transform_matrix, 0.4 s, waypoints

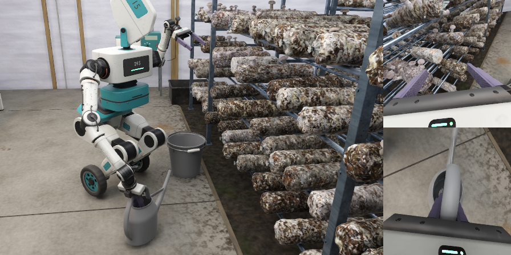R 436 -311 202, -5 37 -93, 99 17 2, 26. L 243 450 919, 89 1 -46, -7 -99 -15, 128. Camera 1472 -1329 1205, -54 76 -37, 81 58 2
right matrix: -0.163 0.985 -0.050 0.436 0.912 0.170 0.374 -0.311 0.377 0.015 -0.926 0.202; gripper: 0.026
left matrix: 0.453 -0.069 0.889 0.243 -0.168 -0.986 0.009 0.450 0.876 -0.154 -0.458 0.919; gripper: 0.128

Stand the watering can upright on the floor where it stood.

right matrix: -0.164 0.985 -0.046 0.433 0.911 0.169 0.376 -0.308 0.378 0.019 -0.926 0.201; gripper: 0.041
left matrix: 0.453 -0.069 0.889 0.248 -0.168 -0.986 0.009 0.450 0.876 -0.154 -0.458 0.919
